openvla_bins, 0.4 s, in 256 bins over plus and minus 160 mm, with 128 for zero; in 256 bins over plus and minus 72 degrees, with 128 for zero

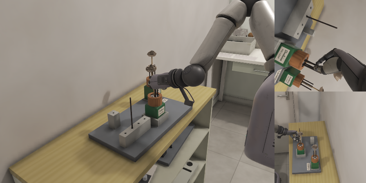R 72 -17 876, -4 11 99, -100 0 -4, 0, tips 13 31 105, 14 46 105, 5 37 60, -8 34 54. Base. Camera 548, -5 -90 -43

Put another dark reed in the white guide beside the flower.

128 141 136 126 129 127 0 128 128 128 128 128 128 128 128 128 128 128 128 128 128 128
